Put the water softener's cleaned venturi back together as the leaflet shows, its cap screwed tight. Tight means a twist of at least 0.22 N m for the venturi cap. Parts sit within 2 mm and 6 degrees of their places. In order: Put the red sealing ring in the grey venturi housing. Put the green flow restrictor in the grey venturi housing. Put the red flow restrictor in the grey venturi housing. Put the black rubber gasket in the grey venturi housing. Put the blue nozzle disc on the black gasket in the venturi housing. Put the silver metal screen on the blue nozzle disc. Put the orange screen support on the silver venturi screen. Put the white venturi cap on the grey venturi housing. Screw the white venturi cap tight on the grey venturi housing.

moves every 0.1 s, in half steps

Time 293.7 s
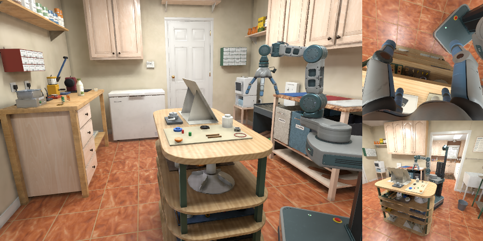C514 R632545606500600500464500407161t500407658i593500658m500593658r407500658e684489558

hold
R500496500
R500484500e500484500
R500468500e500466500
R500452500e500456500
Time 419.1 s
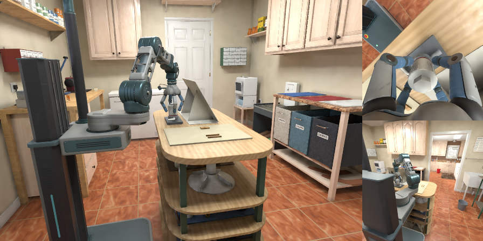C514 R486568594500600500593500538067t500458657i543500657m500543658r457500658e463477531

R500500500500378500500
R500500500500380500500e500506497
R500500500500380500500
R500500500500380500500
R500498500500380500500
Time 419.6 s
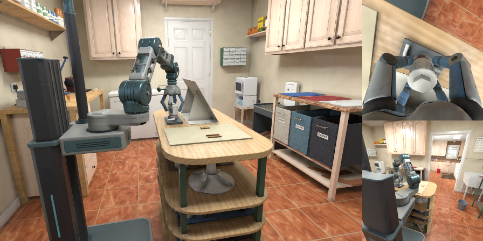C514 R486568594500600500508500600067t500458657i543500657m500543658r457500658e463478530

R500498500500380500500
R500500497500380500500
R500500500499378499500e497508497
R500500500499378499500
R500500500500380500500
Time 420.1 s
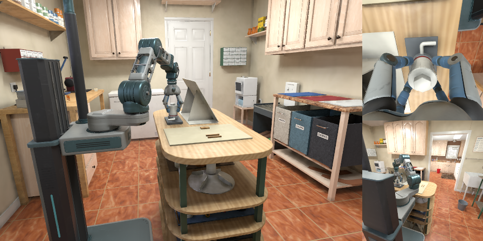C514 R486568594500600500415500553067t500458657i543500657m500543658r457500658e463479530

R500500500500380500500
R500500500500380500500
R500498500500380500500
R500500500500406500500
R500500500500452500500
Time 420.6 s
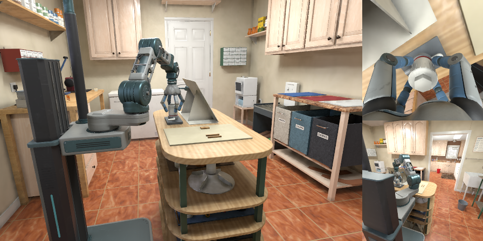C514 R486568594500600500411500454067t500458657i543500657m500543658r457500658e463479530

hold
hold
hold
Rt500511501i488500500m500488500r513500500
R500502500
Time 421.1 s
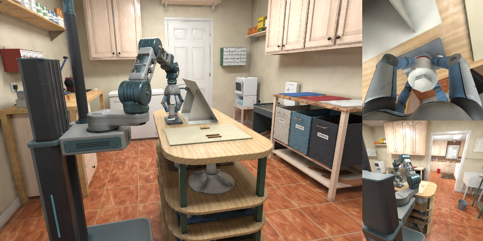C514 R486568594500600500414500449057t500463658i539500658m500538658r462500658e463479530

Rt500508500i492500500m500492500r508500500
R500502500500508500500t500510495i483500493m500483493r516500493
R500504500500548500500t500522489i465500482m500465482r534500482
R499504499500592500500t500531483i453500471m500454471r546500471e500506497
R499502499500616500500t500530485i454500473m500455473r544500473
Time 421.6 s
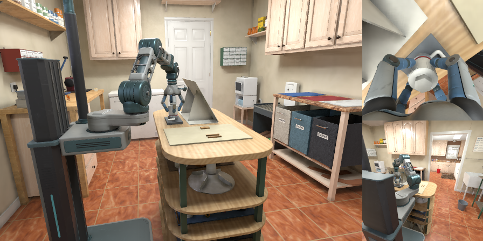C514 R486568594500600500400500491053t500464657i537500657m500536657r465500657e463479530

R499500499500622500500
R499500499500622500500i455500473
R499500499500620500500
R497500500499620499500
R497500500499620499500
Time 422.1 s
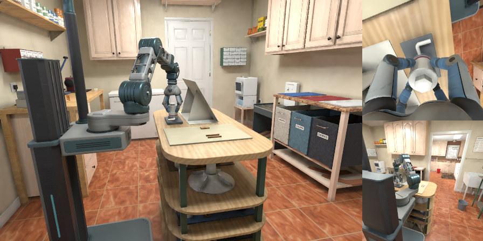C514 R486568594500600500447500585053t500464657i537500657m500536657r465500657e464478530

R497500500500620500500e500500500
R497500500500622500500
R497500500500622500500
R497500503499620499500
R497500503500620500500e500504503
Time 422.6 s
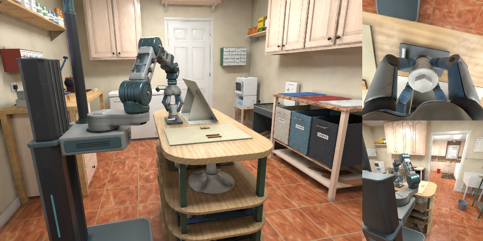C514 R486568594500600500552500586053t500464657i537500657m500536657r465500657e463477530

R497500503500620500500
R497500503500620500500
R498500504500620500500
R500500503500620500500
R500500503500622500500
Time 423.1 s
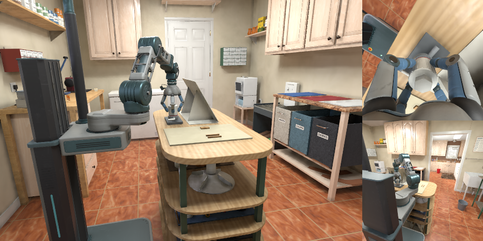C514 R486568594500600500600500493053t500465656i537500657m500536657r465500657e463477531

R500500503500622500500
R500500503500620500500e501504501
R501500504501620501500
R501500501501614501500
R501500501500572500500
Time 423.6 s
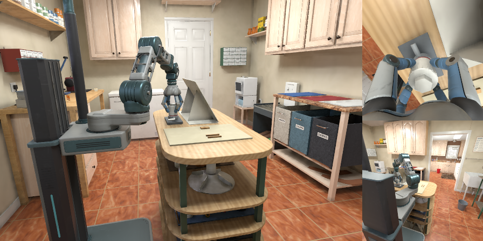C514 R486569594500600500545500410053t500465656i537500657m500536657r465500657e463477531

R501500501500528500500
hold
Rt500528486m501455473
Rm501455473
Rt500515494i475500489m501475489r524500489
Rt500500501i501500500m500501500r500500501
Rt500498500i502500500m500502500r498500500
Rt500496500i504500500m500504500r496500500
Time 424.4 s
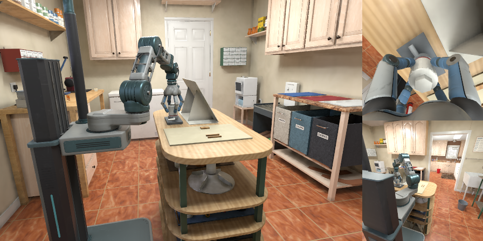C514 R486568594500600500540500408057t500463657i539500657m500539658r463500658e463477531

Rt500496500i503500500m500503500
Rr498500500
Rt500499500
Rt500499500i501500500m500501500r497500500
R500500500500474500500t500499500m500501500
R500500500500426500500m500501500
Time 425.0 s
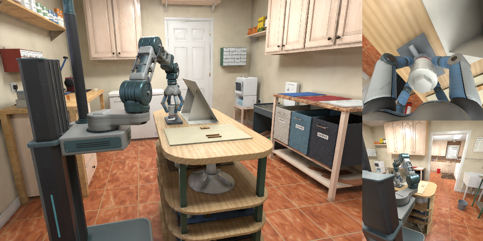C514 R486569594500600500546500411065t500459657i542500657m500542658r458500658e463477531

R500500500500392500500t500499501m500501500
R500500500500380500500
R500498500500380500500t500499500
R499498499500380500500e500510494
R499500499500378500500
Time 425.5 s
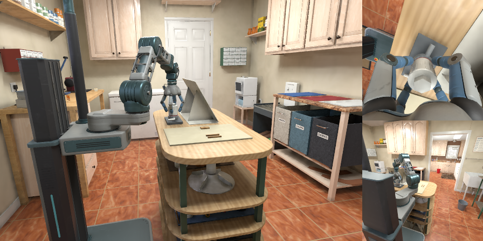C514 R486568594500600500600500494067t500457657i542500657m500543658r457500658e463477531

R499500499500378500500
R501500501500380500500
R501500501500380500500
R500500500500380500500
R500498500500380500500
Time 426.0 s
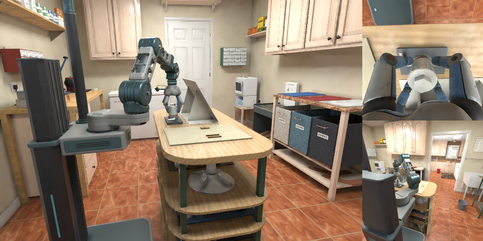C514 R486569594500600501550500587067t500457657i542500657m500543658r457500658e463478530

R500498500500380500500
R500500500500378500500
R499500499499378499500
R500500500499380499500e497506497
R500498500500380500500
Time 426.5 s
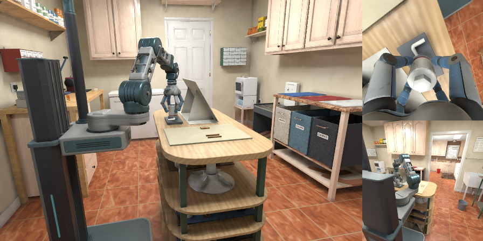C514 R486568594500600500446500584067t500457657i542500657m500543658r457500658e463478530

R501500499500380500500
R500500500500380500500
R500500500500378500500
R500500500500378500500
R500500500500380500500
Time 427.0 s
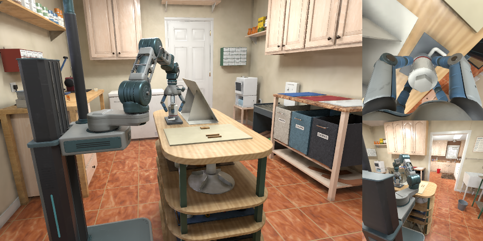C514 R486568594500600500401500489067t500457657i542500657m500543658r457500658e464479530

R500500500500406500500e499504496
R500500500501452499500
hold
R500498500500500500500
hold
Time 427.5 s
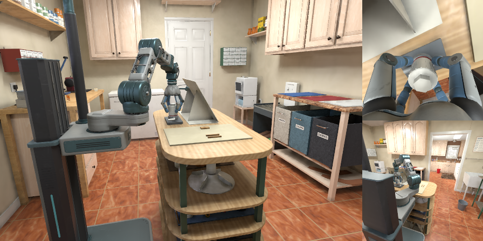C514 R486568594500600500414500449067t500457657i542500657m500543658r457500658e464479530

R500500500
Rt500505500i494500500m500494500r506500500
Rt500511500i488500500m500488500r512500500
R500502500t500511500i488500500m500488500r512500500
Rt500501499i496500498m500496498r504500498
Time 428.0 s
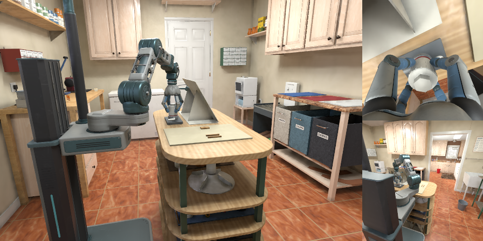C514 R486568594500600500414500449055t500463658i537500659m500537659r463500659e464479530

R500502500500508500500t500512494i478500490m500478490r522500490
R500504500500548500500t500524488i461500479m500461479r538500479
R500502500500594500500t500529486i454500473m500455473r545500473
R500502500500618500500i455500473
R500504500499622499500e497502497
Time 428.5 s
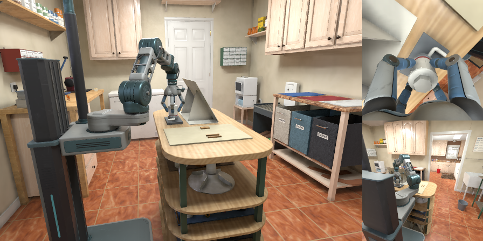C514 R486569594500600500401500514052t500465656i536500657m500536657r465500657e464479530

R499504499499622499500
R499504499500622500500
R499504499500622500500
R497504500500620500500
R497504500499620501500
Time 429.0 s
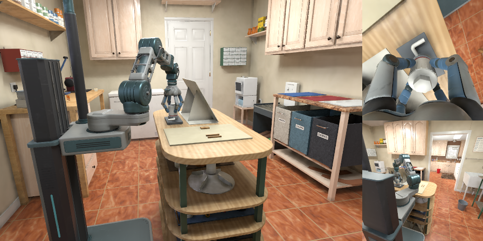C514 R486569594500600501467499595052t500465656i536500657m500536657r465500657e463478530

R499504501499622501500e501506501
R499504501500622500500
R499504501500622500500
R499506501499620501500
R499504501499620501500
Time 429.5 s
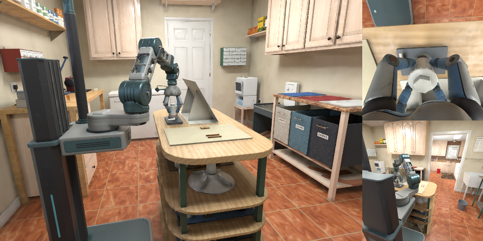C514 R486569594500600500570500572052t500465656i536500657m500536657r465500657e464478530

R499504501500622500500
R499504501500622500500
R500504503500620500500e501506501
R500504503500620500500
R500504503500622500500
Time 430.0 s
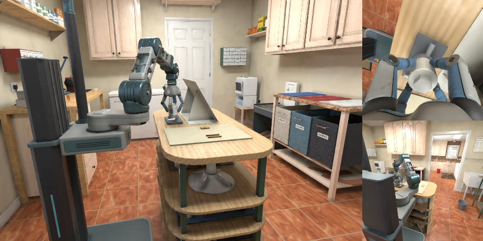C514 R486569594501600500595499470052t500465656i536500657m500536657r465500657e463478531

R500504503501618501500
R500504503501602501500
R500504503500580500500
R500504503500554500500
R500504503500534500500
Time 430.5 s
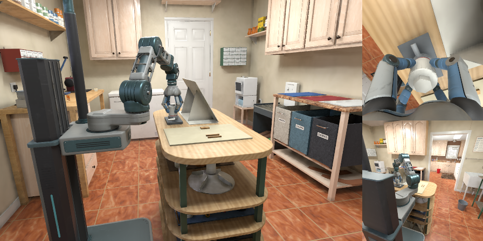C514 R486569594500600500551500414052t500465656i536500657m500536657r465500657e463477531

R501504501500516500500
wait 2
Rt500514495i475500490m500475490r525500490
Rt500501500i499500500m500501500r499500500
Rt500498500i502500500m500502500r498500500
Rt500496500i504500500m500504500r496500500
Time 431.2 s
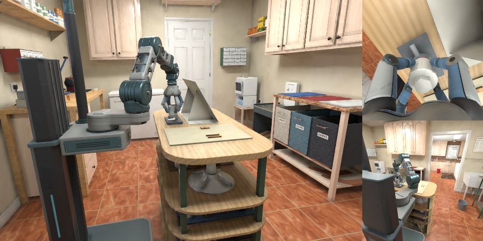C514 R486569594500600500547500412056t500463656i538500657m500538657r462500657e463477532

Rt500489500i511500500m500510500r489500500
Rt500482501i517500500m500518500r481500500
Rt500487501i513500500m500513500r486500500
hold
Rr498500500
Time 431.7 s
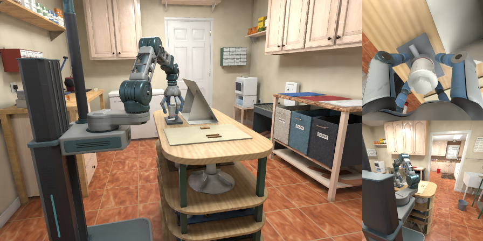C514 R486570594500600500547500412089t500446657i554500657m500554657r445500657e463477532

hold
R500482500
R500452500
R497424500
R496410498
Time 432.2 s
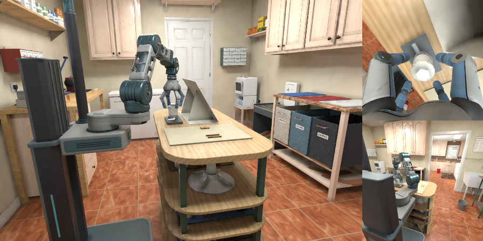C514 R486559594500600500547500412090t500446657i554500657m500554657r445500657e462475529

R476424479
R439454450
R408480424
R397490415
R404494419
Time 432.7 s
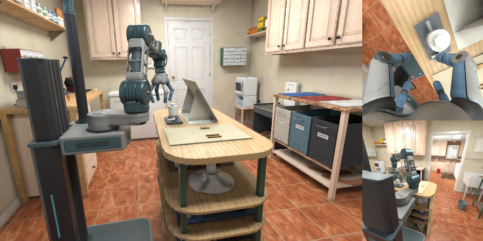C514 R467549579501600500547500412090t500446657i554500657m500554657r445500657e454466512

R418494431
R442496453
R472500477
hold
hold
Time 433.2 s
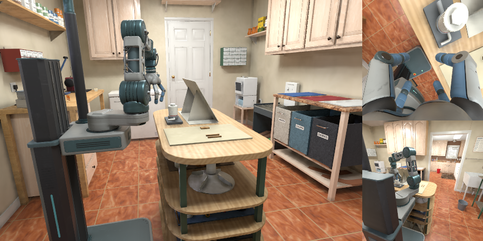C514 R457549570500600500547500412090t500446657i554500657m500554657r445500657e450463501

hold
hold
hold
hold
hold
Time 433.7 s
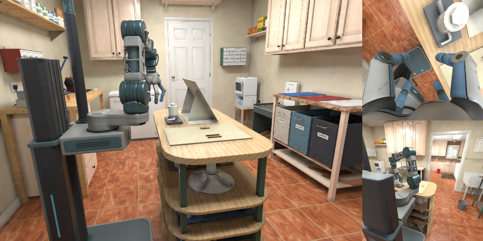C514 R457549570500600500547500412090t500446657i554500657m500554657r445500657e450463502

hold
hold
hold
hold
hold
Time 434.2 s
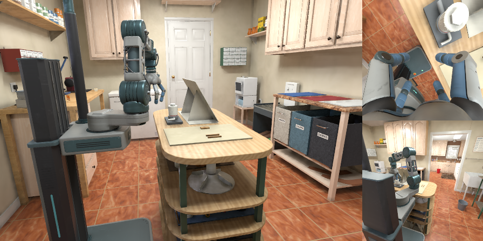C514 R457549570500600500547500412090t500446657i554500657m500554657r445500657e450463502

done
